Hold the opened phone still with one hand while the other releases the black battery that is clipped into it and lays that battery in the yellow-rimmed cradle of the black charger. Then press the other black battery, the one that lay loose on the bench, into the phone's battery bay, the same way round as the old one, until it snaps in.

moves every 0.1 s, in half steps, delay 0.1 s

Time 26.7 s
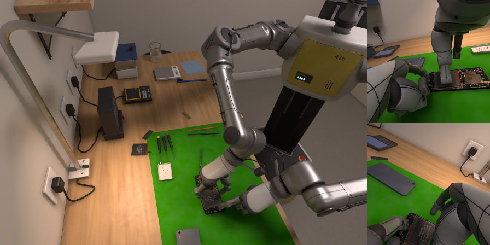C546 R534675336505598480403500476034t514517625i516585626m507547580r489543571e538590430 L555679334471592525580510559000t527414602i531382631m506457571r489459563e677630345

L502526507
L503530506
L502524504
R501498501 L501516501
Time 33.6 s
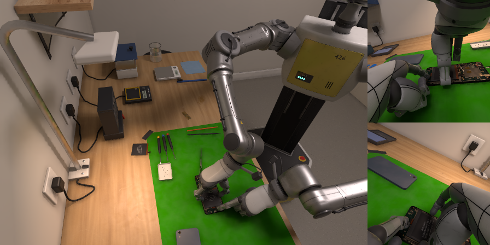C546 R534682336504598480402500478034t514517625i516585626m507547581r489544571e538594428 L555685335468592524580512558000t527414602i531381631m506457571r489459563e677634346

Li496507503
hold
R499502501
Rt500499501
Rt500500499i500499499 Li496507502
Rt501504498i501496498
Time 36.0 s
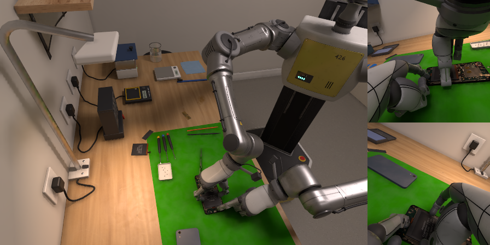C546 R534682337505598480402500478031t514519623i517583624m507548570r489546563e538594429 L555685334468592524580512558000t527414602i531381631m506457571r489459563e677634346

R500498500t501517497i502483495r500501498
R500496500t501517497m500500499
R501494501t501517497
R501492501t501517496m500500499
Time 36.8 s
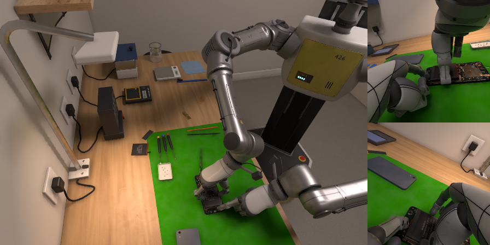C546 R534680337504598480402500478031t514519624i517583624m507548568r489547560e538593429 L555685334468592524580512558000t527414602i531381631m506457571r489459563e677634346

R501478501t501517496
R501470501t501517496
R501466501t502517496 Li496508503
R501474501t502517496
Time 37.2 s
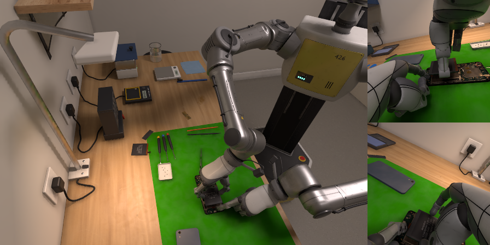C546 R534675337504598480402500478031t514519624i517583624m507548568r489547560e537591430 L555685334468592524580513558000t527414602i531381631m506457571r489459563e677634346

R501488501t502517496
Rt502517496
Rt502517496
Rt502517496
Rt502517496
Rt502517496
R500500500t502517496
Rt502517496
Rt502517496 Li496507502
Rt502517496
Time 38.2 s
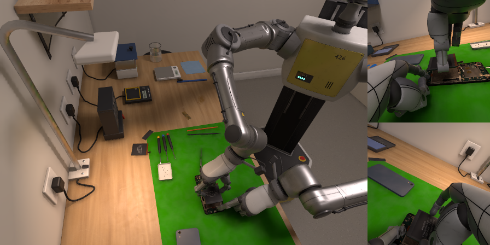C546 R534673336504598480402500478031t514519624i517583624m507548568r489547560e537589430 L555685334468592524580513558000t527414602i531381631m506457571r489459563e677634346

hold
R499498507
R490492526
R477484549
R462476574
R450474593 Li497507502
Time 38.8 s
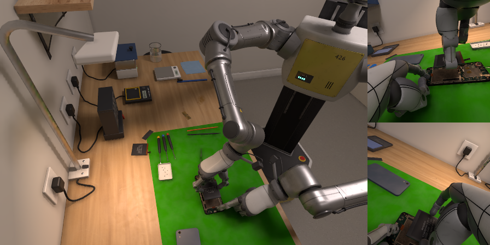C546 R531671343504598479402500478031t514519624i517583624m507548568r489547560e532585438 L555685334468592524580513558000t527414602i531381631m506457571r489459563e677634346

R441474609
R433478618
R429482622e453476617
R426486622500500500500e460482621 Li496508503
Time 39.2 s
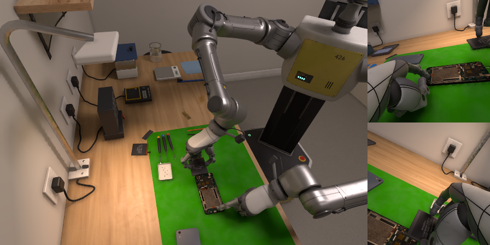C546 R519667365504598479402499478031t514519624i517583624m507548568r489547560e521579461 L555685334468592524580512558000t527414602i531381631m506457571r489459563e677634346

R423490619e466490623
R423494619e473498624
R422496618e480502625
R422496618500498500500e490504624
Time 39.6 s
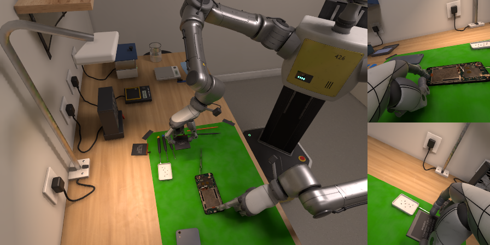C546 R505665387504598478402499478031t514519624i517583624m507548568r489547560e516577481 L555685335468592524580512558000t527414602i531381631m506457571r489459563e677634346

R423496617
R424496618
R424496618
R423496617
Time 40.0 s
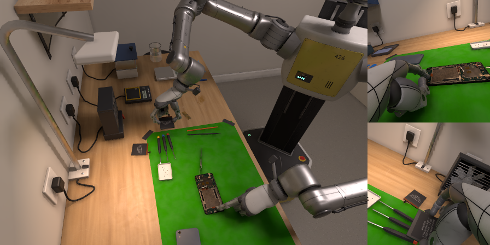C546 R489665411504597478403499477031t514519624i517583624m507548568r489547560e516579507 L555685335468592524580512558000t527414602i531381631m506457571r489459563e677634346

R423494617500500500500
R423496617
R421496615 Li497507503
R419500613497500500500
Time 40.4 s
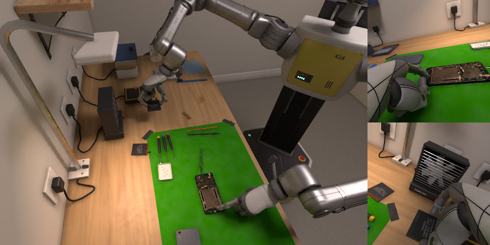C546 R473664435504597478403499477031t514519624i517583624m507548568r489547560e521582529 L555685335468592524580512558000t527414602i531381631m506457571r489459563e677634346

R417502608
R414510600
R416520580
R427530556
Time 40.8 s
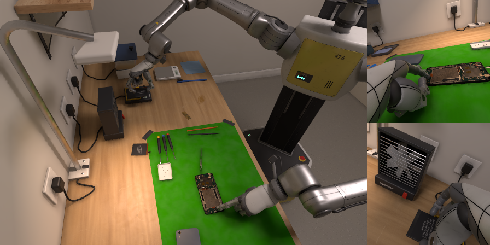C546 R454665460505597477403499477031t514519624i517583624m507548568r489547560e526584541 L555685335468592524580512558000t527414602i531381631m506457571r489459563e677634346

R452538532t503517495i502484496
R477536517
R495522506
hold
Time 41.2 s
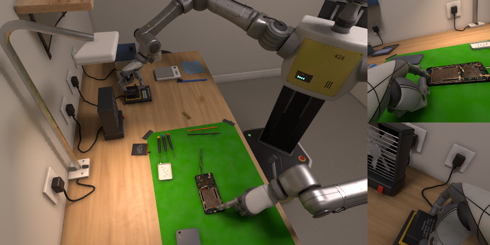C546 R444673466505597477403499477031t514519623i517584625m507548568r489547560e523586538 L555685335468592524580512558000t527414602i531382631m506457571r489459563e677634346

hold
hold
hold
hold
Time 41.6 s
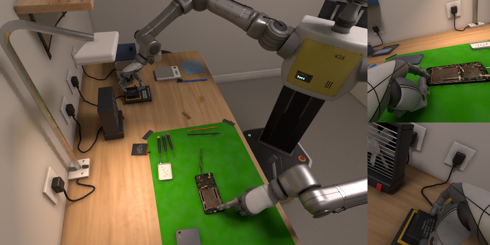C546 R445673466504597477403499477031t515520623i517584625m507548568r489547560e523586538 L555685335468592524580512558000t527414602i531382631m506457571r489459563e677634346

R504498496 Li496506502
R505496494
hold
hold
hold
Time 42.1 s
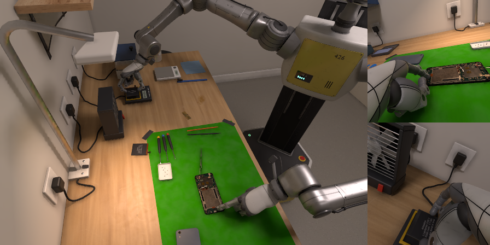C546 R445673466504597477403499477031t515520623i517584625m507548568r489547560e523586538 L555685335468592524580512558000t527414602i531381631m506457571r489459563e677634346

R504508501497498503500 Li496506502
R506518503494498503500
R506520503
R503512500499500501500
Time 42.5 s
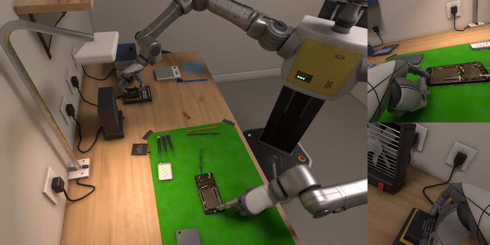C546 R445676466503597475403497476031t515520623i517584625m507548568r489547560e523586538 L555685335468592524580512558000t527414602i531381631m506457571r489459563e677634346

R504508498 Li496507502
R503504500
hold
R501502499t502515497i502481494
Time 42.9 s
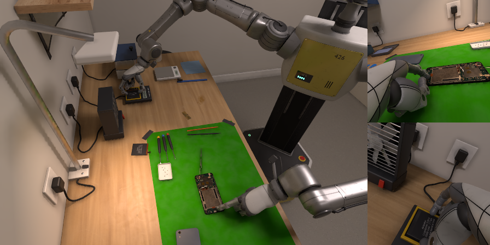C546 R445677466503597475403497476030t515520623i516584625m507548568r489547560e523587537 L555685335468592524580512558000t527414602i531381631m506457571r489459563e677634346

hold
hold
R503498500
hold
hold
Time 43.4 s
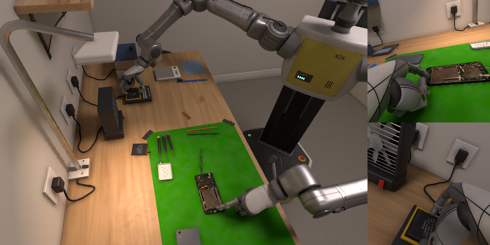C546 R445677466503597475403497476031t515520623i516584625m507548568r489547560e523587537 L555685335468592524580512558000t527414602i531381631m506457571r489459563e677634346

hold
R503498500
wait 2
L504512501
Rt501511498i502487497
Rt500503499i500496499 Li497507503
Rt500500501i500500501
Rt500499501i500501501
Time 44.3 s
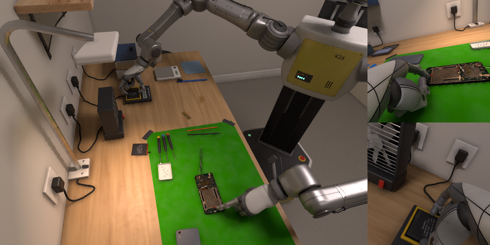C546 R445677466503597475403497476031t515520623i516584625m507548568r489547560e523587537 L555685335468592524580513558000t527414602i531381631m506457571r489459563e677634346

Rt500498502i500502502
hold
Rt499497502
R501502499 Li496507502
R501504499t499496502
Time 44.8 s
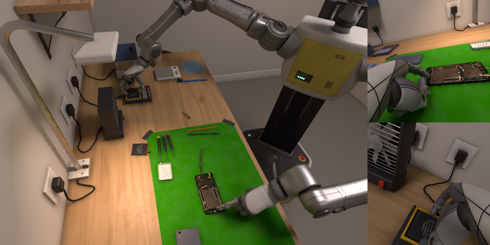C546 R445677466503597475403497476031t515520624i516585627m507548568r489547560e523587537 L555685335468592524580512558000t527414602i531381631m506457571r489459563e677634346

R504502498
R504500498t499495502
R503492500
R508482500t499494501
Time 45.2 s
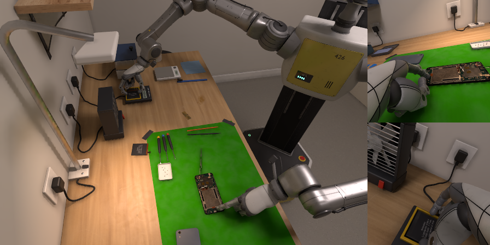C546 R445676466503597475403497476031t514520625i516586627m507548568r489547560e523587537 L555685335468592524580512558000t527414602i531381631m506457571r489459563e677634346

R526468505 Li496507503
R547456502t500499500m500499504r500498503
R569448484m500500506r500497507
R576448456500502497500m500500506r500497507
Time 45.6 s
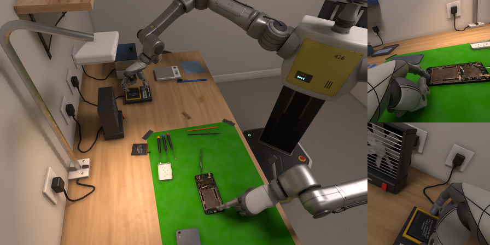C546 R451670466502597474403496476036t513515626i516586627m507548570r489545562e528584544 L555685335468592524580513558000t527414602i531381631m506457571r489459563e677634346

R567462423500516497500m500500507r500499506
R551480403500532497500r500500504
R537490398499544499500m500499505r500500503
R527496408497550500500
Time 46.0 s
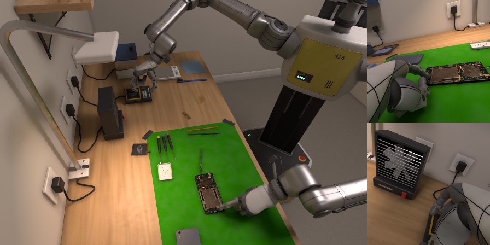C546 R462664453501596473401497487036t513515626i516586627m507548578r489543569e526583541 L555685335468592524580512558000t527414602i531381631m506457571r489459563e677634346

R525496420497550500500r500500501 L504512501
R522498425497550500500e463496393
R522500428499550499500
R521498430499550499500
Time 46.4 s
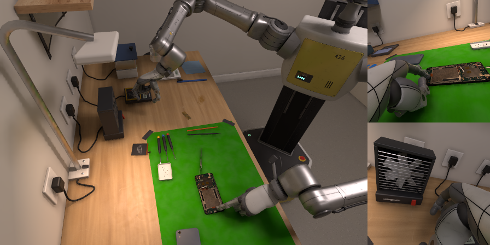C546 R467663435490595472403498526036t513515626i516586627m507547580r489543571e517583518 L555685335468592524580513558000t527414602i531381631m506457571r489459563e677634346

R521500433499550499500 Li495507502
R523500434499550499500
R523500434499550499500
R521500433499550499500
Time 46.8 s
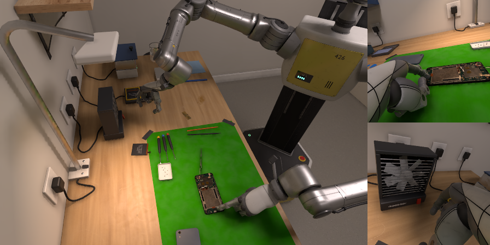C546 R470663423483595474416500554036t513515626i516586627m507547580r489543571e514583502 L555685335468592524580513558000t527414602i531381631m506457571r489459563e677634346

R520500434499550499500
R520502431499550499500
R520502428497550500500
R517504426497548500500
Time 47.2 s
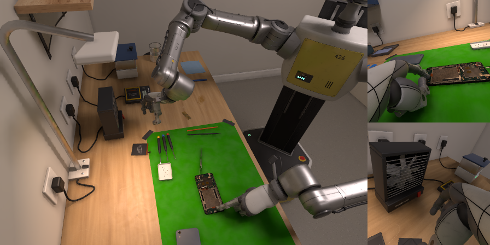C546 R473663410476595480440502580036t513515626i516586627m507547580r489543571e514587479 L555685335468592524580513558000t527414602i531381631m506457571r489459563e677634346

R509512425497548500500
R500522424497548500500
R480540433497544500500
R464550448497536500500
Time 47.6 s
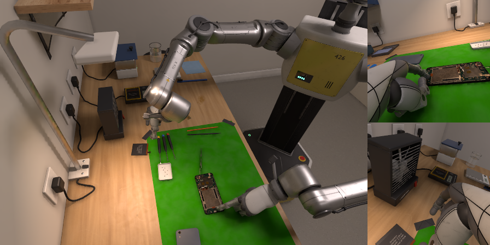C546 R474667393471595489475504597036t513515626i516586627m507547580r489543571e522599448 L555685334468592524580513558000t527414602i531381631m506457571r489459563e677634346

R460550469499522501500
R467538486
R481520497 Li496507503
R493506502
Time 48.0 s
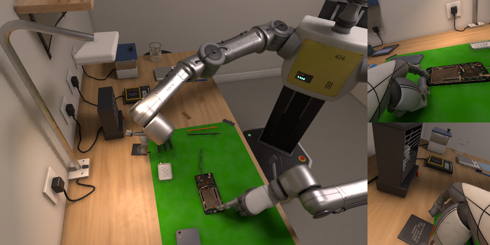C546 R467675387470595493490504599036t513515626i516586627m507547580r489543571e530609435 L555685334468592524580513558000t527414602i531381631m506457571r489459563e677634346

R499498501 L503510503
hold
Li496508502
L504512501
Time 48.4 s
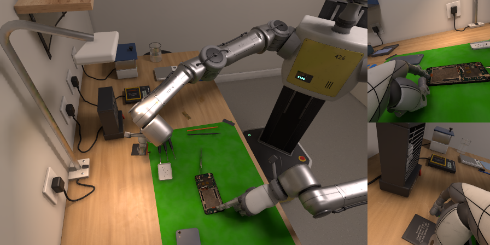C546 R466677387469595492489504599036t513515626i516586627m507547580r489543571e531610435 L555685335468592524580513558000t527414602i531382631m506457571r489459563e677634346

hold
R503498506
R502498507
hold
hold
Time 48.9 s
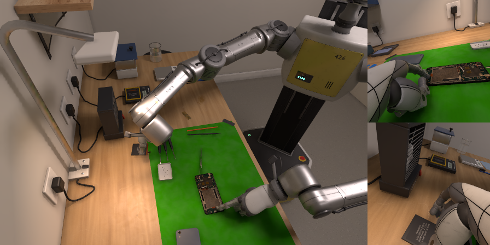C546 R465677387469595492489504599036t513515626i516586627m507547580r489543571e530610436 L555685335468592524580513558000t527414602i531382631m506457571r489459563e677634346

hold
R506512503500502500500
R506526503
R504530501500502500500 Li496507503
R504524501
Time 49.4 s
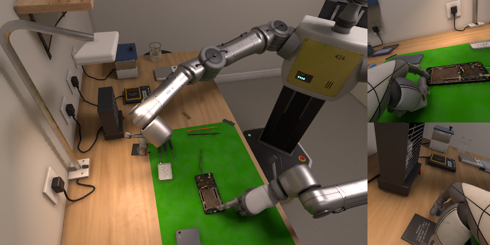C546 R466680388469595493490504599036t513515626i516586627m507547580r489543571e531613434 L555685335468592524580513558000t527414602i531381631m506457571r489459563e677634346

R503516503
R503508503
Rt500500499
Li496508503
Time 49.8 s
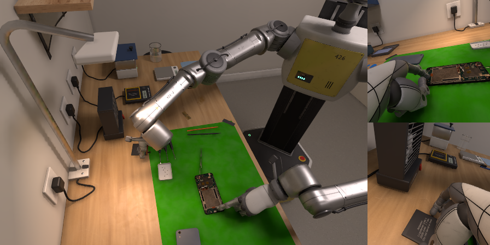C546 R466683388469595493490504599035t513515626i516586627m507547580r489543571e532615434 L555685335468592524580513558000t527414602i531381631m506457571r489459563e677634346

hold
Ri500501500
Rt500502499i500499498
Rt501505497i500495497
hold
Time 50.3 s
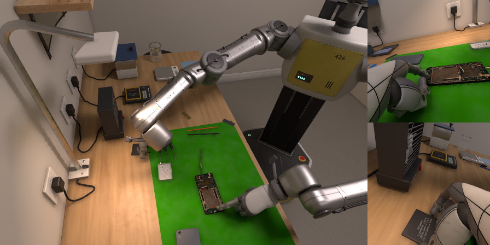C546 R466683388469595493490504599034t514516625i516586625m507547580r489543571e532615433 L555685335468592524580513558000t527414602i531381631m506457571r489459563e677634346

Rt501503499i501495499
Rt500504502i501495500m500500499r500500499
Rm500500497r500500498
Rt500505501i500495499r500500497 Li496507502
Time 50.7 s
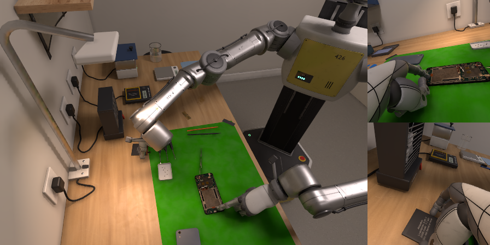C546 R466683387469595493490504599031t514517624i517582624m507547580r489544571e532615434 L555685335468592524580513558000t527414602i531381631m506457571r489459563e677634346

R503500503t500505499m500500497
Rt500506499i500494498m500500497r500501497
Rt500507499 Li496508502
Rt500508499i501493498m500500497r500501498
Rt500510497i501491497r500500498
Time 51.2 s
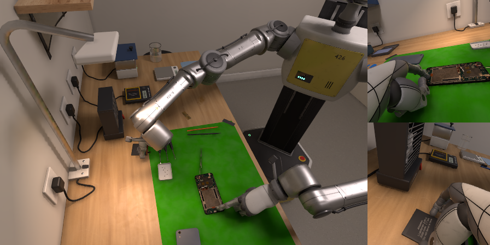C546 R466683387469595493490505599031t514517625i516582624m507547575r489544566e531614434 L555685335468592524580513558000t527414602i531381631m506457571r489459563e677634346

Rt501511497i502490497m500501498
Rt501512497i502489497m500501498r500500498 Li496509503
Rt501513497r500501498
Rt501514497i502488497m500500498
Rt501515497i502487496
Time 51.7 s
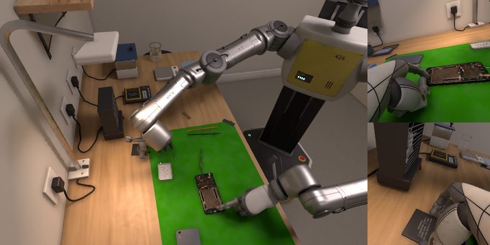C546 R466683387469595493490504599032t514517624i517582624m507548572r489545564e532615434 L555685334468592524580513558000t527414602i531381631m506457571r489459563e677634346

Rt501515497i501486496r500500499 Li496509504
Rt501516497i501485496m500500499 Li496510504
R503494503t501517496i501484495m500500498r500501498 Li496509503
R504488501t501518496i502484495m500501498
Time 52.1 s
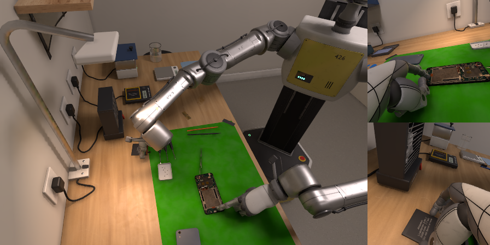C546 R466683388469595493490504599031t514517624i517582624m507548570r489545562e532615434 L555685334468592524580513558000t527414602i531382631m506457571r489459563e677634346

R504478501t501518496
R503470503t501518496r500500499 Li496508503
R502460504t501518496i503483495m500500499
R503458503t501518496
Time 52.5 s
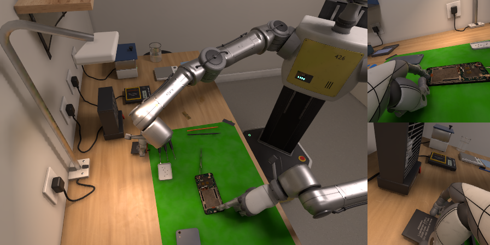C546 R466679388469595493490504599032t514517624i516582624m507549568r489546561e531612435 L555685334468592524580513558000t527414602i531382631m506457571r489459563e677634346

R504470501t501518496
Rt501518496
Rt501518496
Rt501518496
Rt501518496
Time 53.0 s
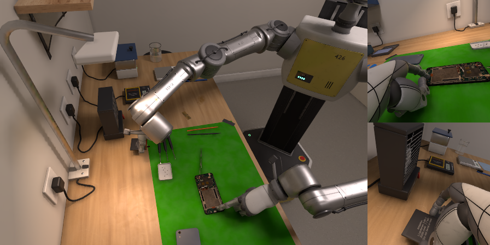C546 R466674387469595493490504599032t514517624i517582624m507549568r489546560e530608436 L555685334468592524580513558000t527414602i531382631m506457571r489459563e677634346

Rt501518496
R511490497t501518496 Li496508502
R525478488500498500500t502518496
R544468473500484500500t502518496
R565466459500466500500t502518496 Li496507503
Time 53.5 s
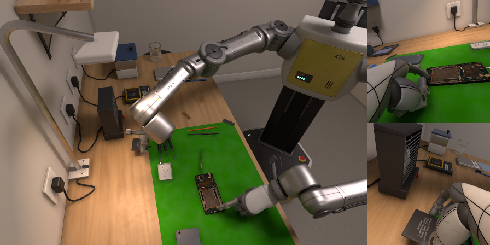C546 R468672386469595492489504599032t514517624i517582624m507549568r489546560e530607436 L555685334468592524580513558000t527414602i531382631m506457571r489459563e677634346

R576472453501450499500t502518496
R576478453501440499500t502518496
R569486455501438499500t502518496
R565490456500436497500t502518496
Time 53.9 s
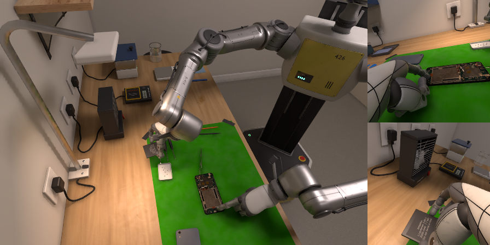C546 R483667375474595482454504589032t514517624i517582624m507549568r489546560e527597441 L555685335468592524580513558000t527414602i531381631m506457571r489459563e677634346

R562492456501436496500t502518496
R559492459503436497500t502518496e498474514
R559494462501436499500t502518496
R561496463501436499500t502518496 Li496508502
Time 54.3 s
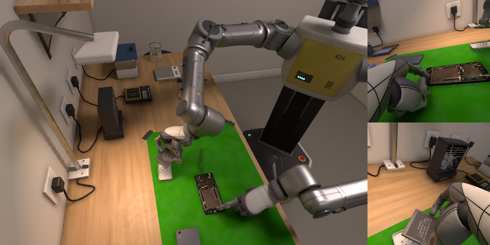C546 R496665366485596474420503559032t514517624i517582624m507549568r489546560e525591446 L555685335468592524580513558000t527414602i531381631m506457571r489459563e677634346

R562498465501436499500t502518496
R564498463501436499500t502518496
R569498463500436500500t502518496
R578502463499436499500t502518496
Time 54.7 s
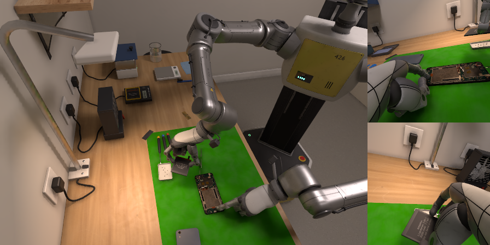C546 R509665358498596472402503518032t514517624i517582624m507549568r489546560e524588449 L555685334468592524580513558000t527414602i531381631m506457571r489459563e677634346

R586508457500440497500t502518496
R594516448501448499500t502518496
R585526434500462500500t502518496 Li496508503
R561540428t502518496 L504512501
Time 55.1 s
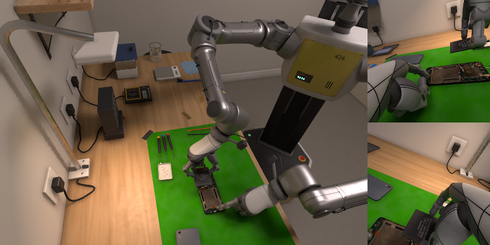C546 R529668347510596475403503475032t514517624i517582624m507549568r489546560e526589445 L555685335468592524580512558000t527414602i531381631m506457571r489459563e677634346

R531548442499496499500t502518496
R511550467t502518496
R502538489 Li495508503
R500520497
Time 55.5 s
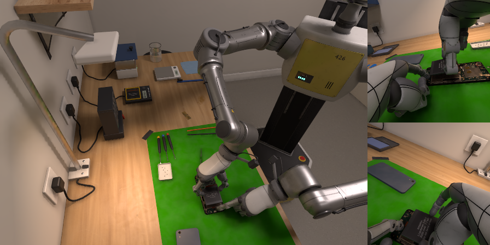C546 R533678338511596475404504473032t514517624i517582624m507549568r489546560e530596437 L555685334468592524580513558000t527414602i532381631m506457571r489459563e677634346

hold
hold
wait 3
R499500501
R497500500
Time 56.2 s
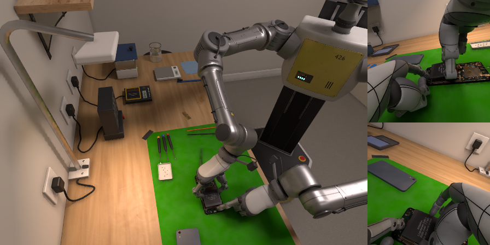C546 R533679338511596474404504474032t514517624i517582624m507549568r489546560e530597436 L555685334468592524580513558000t527414602i531381631m506457571r489459563e677634346

hold
hold
hold
R500506500
R497512500
